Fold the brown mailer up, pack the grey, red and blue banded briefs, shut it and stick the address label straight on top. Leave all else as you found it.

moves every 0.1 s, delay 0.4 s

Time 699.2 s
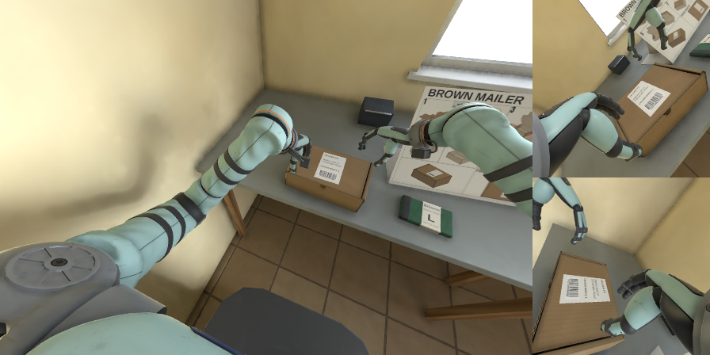C552 R569598340476597504462487592050t513508605i518571605m503571606e615573253 L518598338511599500445506416056t512495605i518427605m504426606e447603303 E521544

L493497501501501499500
R501499500499500500500
hold
hold
hold
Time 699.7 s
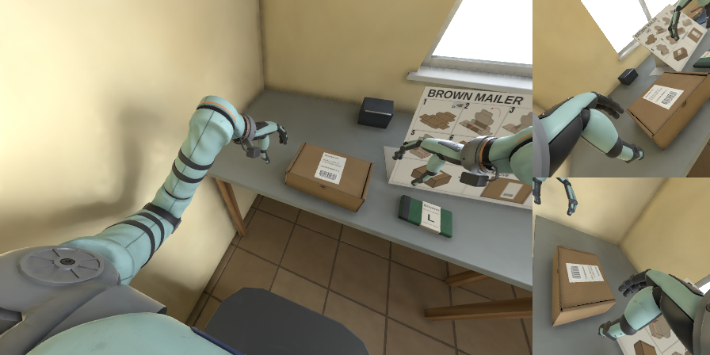C552 R581591323480597511478485596061t513503605i518576605m503576606e629567233 L503591342526596505440520422061t512498605i518424605m504424606e431605299 E521544

R499498497 L499498497
R500499497 L499498497
hold
hold
hold
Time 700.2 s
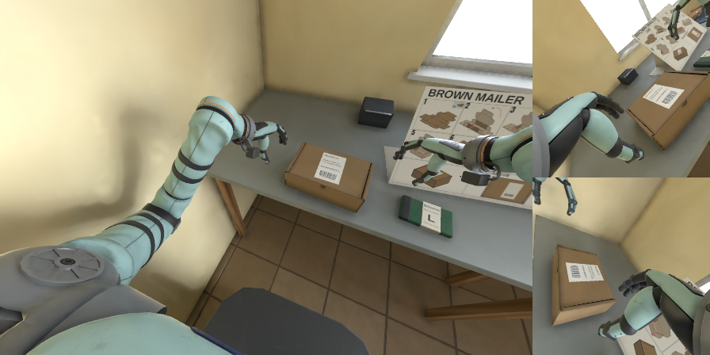C552 R581591323480597510478486596061t513503605i518576605m503576606e629567232 L503591341526597505440520422061t512498605i518424605m504424606e431605298 E521544

hold
hold
hold
hold
hold
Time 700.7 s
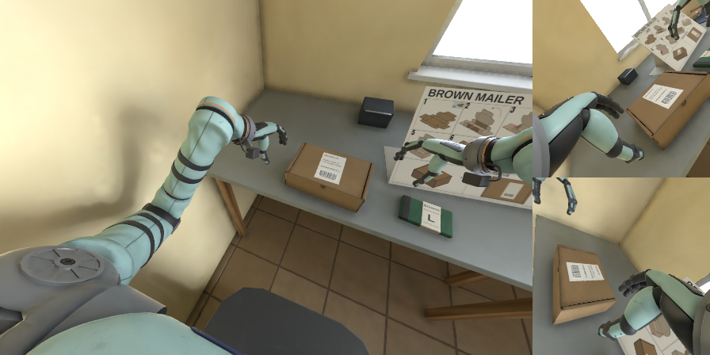C552 R581591322480597510478486596061t513503605i518576605m503576606e629567232 L503591341526597505440520422061t512498605i518424605m504424606e430605298 E521544

hold
hold
hold
hold
hold
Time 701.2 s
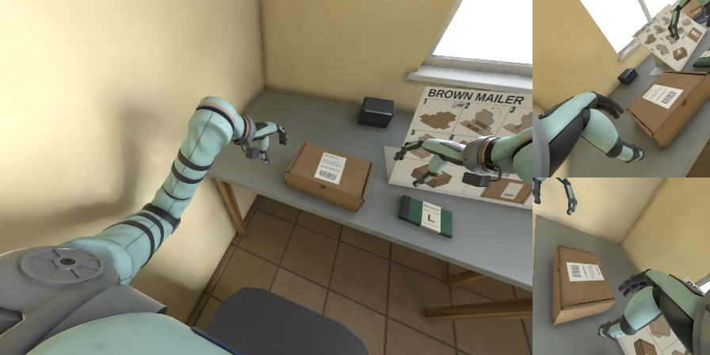C552 R581591322480597510478486596061t513503605i518576605m503576606e629567232 L503591341526597505440520422061t512498605i518424605m504424606e430605298 E521544

done
